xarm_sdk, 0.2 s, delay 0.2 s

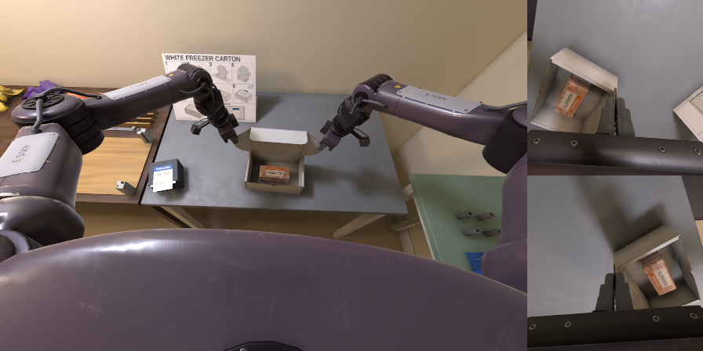R 577 -173 186, 9 21 -97, -89 46 1, 2. L 578 160 187, 9 -22 -97, 89 46 -2, 2. Base. Camera 122 6 809, 45 4 -89, 9 -100 0
right.set_servo_cartesian([577.2, -172.6, 186.2, 179.2, 12.9, -117.4])
right.set_gripper_position(15)
left.set_servo_cartesian([577.5, 160.1, 187.0, -179.0, 13.8, 117.7])
left.set_gripper_position(13)
base.move(0.0, 0.0, 0.0)

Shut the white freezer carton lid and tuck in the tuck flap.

right.set_servo_cartesian([549.8, -144.3, 187.3, 179.4, 12.7, -151.3])
right.set_gripper_position(0)
left.set_servo_cartesian([550.3, 133.4, 186.7, -179.1, 12.8, 151.9])
left.set_gripper_position(3)
base.move(0.0, 0.1, 0.0)
